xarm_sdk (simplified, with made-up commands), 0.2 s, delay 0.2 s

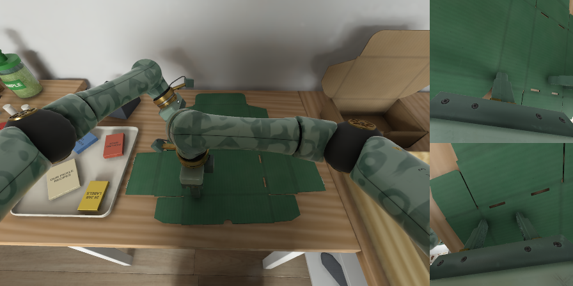R 413 46 15, 0 0 -100, 100 -6 0, 60. L 597 73 18, -22 -53 -82, -96 -1 27, 0. Base. Head 0 52. Camera 170 -1 491, 62 0 -78, 0 -100 0
right.set_servo_cartesian([412.8, 46.4, 15.0, -180.0, 0.0, 86.7])
right.set_gripper_position(460)
left.set_servo_cartesian([597.0, 73.3, 18.3, 162.0, -30.5, -80.1])
left.set_gripper_position(0)
base.move(0.0, 0.0, 0.0)
head.move(0.0, 51.7)

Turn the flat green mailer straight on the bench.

right.set_servo_cartesian([411.9, 49.0, 17.5, -180.0, -0.3, 86.9])
right.set_gripper_position(461)
left.set_servo_cartesian([598.6, 74.1, 9.3, 162.0, -30.4, -79.8])
base.move(0.0, 0.2, 0.1)
head.move(-0.1, 51.7)
